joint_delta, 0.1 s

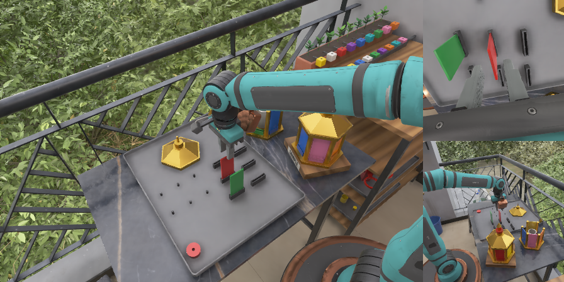R joints -29 -6 115 0 70 109, 518 252 867, 0 0 -100, 99 16 0, 28. Camera 5 480 1479, 67 -24 -71, -40 -91 -8

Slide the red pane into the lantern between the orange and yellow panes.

R500501505500494500500
